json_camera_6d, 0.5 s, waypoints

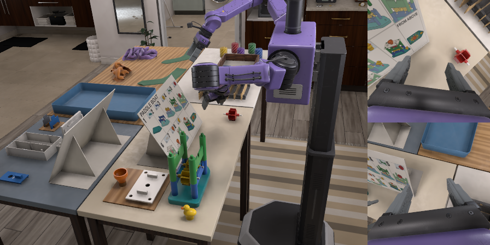R 38 -341 1875, -51 78 36, -14 -49 86, 80. L 138 -88 1731, -16 47 87, 91 -26 31, 80. Base. Camera 963, -7 -86 -50
{"right": {"position": [0.038, -0.341, 1.875], "rotation": [-0.849, -0.389, -0.357, -0.141, -0.485, 0.863], "gripper": 0.080}, "left": {"position": [0.138, -0.088, 1.731], "rotation": [-0.374, -0.845, 0.382, 0.913, -0.262, 0.314], "gripper": 0.080}, "base": [0.000, 0.000, 0.000]}

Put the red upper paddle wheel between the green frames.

{"right": {"position": [0.038, -0.341, 1.875], "rotation": [-0.849, -0.389, -0.357, -0.141, -0.485, 0.863], "gripper": 0.080}, "left": {"position": [0.233, -0.094, 1.847], "rotation": [0.164, -0.905, 0.393, 0.962, 0.058, -0.266], "gripper": 0.080}, "base": [0.000, 0.000, 0.000]}
